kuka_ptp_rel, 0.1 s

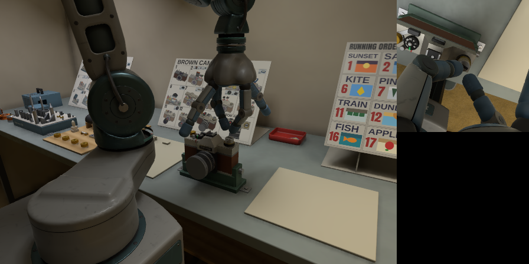R joints -30 64 -18 132 -1 66 77, 395 -43 160, 0 0 -100, -35 -94 0, 6, tips 0 -13 157, 119 0 143, 0 12 157, -118 0 143. Torso joints 533. Base. Camera -90 -313 350, 75 56 -35, 59 -81 -3

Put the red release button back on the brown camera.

PTP_REL {A1 0.08, A2 0.09, A3 -0.30, A4 -0.20, A5 -0.01, A6 0.49, A7 -0.16}
GRIP(11.0)
SET_ring({ring_x -0.1, ring_y 0.0, ring_z 1.4})
